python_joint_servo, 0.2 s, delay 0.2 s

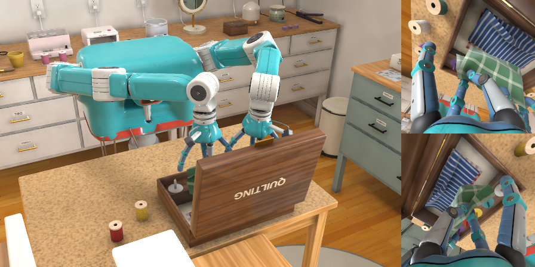R joints 112 9 -81 33 -75 92 52, 567 31 162, 8 2 -100, -99 7 -8, 0, tips 0 -7 126, 75 0 122, 0 6 127, -75 0 122. L joints 113 36 -102 52 -53 97 20, 559 178 163, -18 2 -98, 96 -23 -18, 0, tips 0 6 125, 76 0 122, 0 -7 128, -75 0 122. Torso joints 340. Base. Camera 1425 -346 794, -80 33 -50, 39 92 0
right.servo_j([1.962, 0.148, -1.409, 0.579, -1.317, 1.611, 0.907])
right.gripper.move(0.000)
right.move_thumb(0.000, -0.007, 0.126)
right.move_index(0.075, 0.000, 0.122)
right.move_middle(0.000, 0.006, 0.127)
right.move_ring(-0.075, 0.000, 0.122)
left.servo_j([1.968, 0.633, -1.783, 0.906, -0.929, 1.686, 0.353])
left.gripper.move(0.000)
left.move_thumb(0.000, 0.006, 0.125)
left.move_index(0.076, 0.000, 0.122)
left.move_middle(0.000, -0.007, 0.128)
left.move_ring(-0.075, 0.000, 0.122)
torso.move(0.340)
base.move(0.000, 0.000, 0.000)

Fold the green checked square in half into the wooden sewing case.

right.servo_j([2.011, 0.164, -1.387, 0.578, -1.278, 1.699, 0.956])
right.move_thumb(0.000, 0.012, 0.115)
right.move_middle(0.000, -0.023, 0.111)
right.move_ring(-0.076, 0.000, 0.122)
left.servo_j([2.000, 0.663, -1.763, 0.925, -0.884, 1.742, 0.410])
left.move_thumb(0.000, -0.013, 0.114)
left.move_index(0.075, 0.000, 0.122)
left.move_middle(0.000, 0.022, 0.111)
left.move_ring(-0.076, 0.000, 0.122)
